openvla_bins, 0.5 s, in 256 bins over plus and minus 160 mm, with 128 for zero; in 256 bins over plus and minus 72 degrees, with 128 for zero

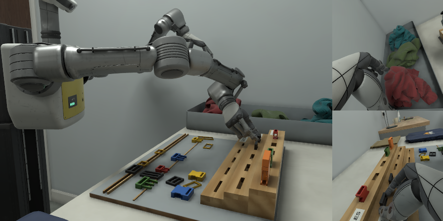R 298 86 909, 65 74 -18, -45 19 -87, 14, tips 15 28 134, 16 69 135, 7 48 70, -11 46 62. L 142 -219 1291, 0 98 19, -100 -1 3, 104, tips 9 10 133, 25 -112 135, 6 -113 135, -11 -113 131. Base. Camera 329, 0 -98 -19

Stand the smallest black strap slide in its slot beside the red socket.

128 128 128 128 128 128 39 130 122 129 127 134 130 128 128 128 128 128 128 128 128 128 128 128 128 255 128 128 128 128 128 128 128 128 128 128 128 128 128 128 128
